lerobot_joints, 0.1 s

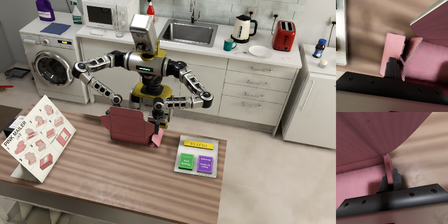R joints 102 28 -124 117 -130 62 101, 463 -94 30, 53 3 -85, 6 -100 0, 9. L joints 77 49 -83 117 -106 89 71, 413 178 59, 14 1 -99, 6 -100 0, 0. Torso joints 430. Base. Camera 1682 558 1373, -73 -18 -65, -26 96 3
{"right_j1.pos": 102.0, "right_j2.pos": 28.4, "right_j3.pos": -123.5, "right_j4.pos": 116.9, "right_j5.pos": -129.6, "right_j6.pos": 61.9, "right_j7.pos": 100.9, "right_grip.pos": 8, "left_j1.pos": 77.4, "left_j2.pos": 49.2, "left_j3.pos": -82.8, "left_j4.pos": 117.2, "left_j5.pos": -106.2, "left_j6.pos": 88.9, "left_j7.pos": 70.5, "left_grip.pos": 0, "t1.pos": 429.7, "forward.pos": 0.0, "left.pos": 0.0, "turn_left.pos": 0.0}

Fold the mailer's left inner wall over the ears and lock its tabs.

{"right_j1.pos": 101.1, "right_j2.pos": 28.2, "right_j3.pos": -124.0, "right_j4.pos": 116.9, "right_j5.pos": -131.9, "right_j6.pos": 61.9, "right_j7.pos": 102.2, "right_grip.pos": 6, "left_j1.pos": 77.2, "left_j2.pos": 48.9, "left_j3.pos": -82.9, "left_j4.pos": 116.9, "left_j5.pos": -106.3, "left_j6.pos": 88.7, "left_j7.pos": 70.5, "left_grip.pos": 0, "t1.pos": 429.3, "forward.pos": 0.0, "left.pos": 0.0, "turn_left.pos": 0.0}
